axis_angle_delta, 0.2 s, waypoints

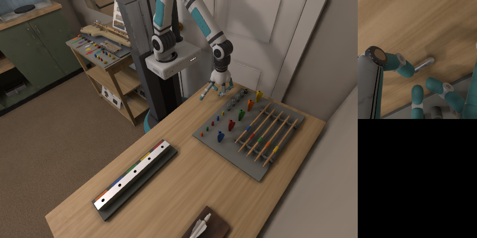R 487 34 27, 0 0 -100, 99 11 0, 24, tips 0 -20 132, 112 -36 129, 12 16 133, -12 16 133, -112 -37 129. Base. Camera 977 -563 718, -55 34 -76, 63 76 -11

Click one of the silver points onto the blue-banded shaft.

position: 0.1 1.3 -1.5; rotation: 0.11 -0.99 -0.07 0.1; gripper: 2.2; thumb: 0.0 0.1 0.0; index: 0.1 0.0 0.0; middle: -0.2 -0.2 -0.1; ring: 0.0 -0.1 0.0; little: -0.1 0.0 0.0
base: 0.0 0.0 0.0
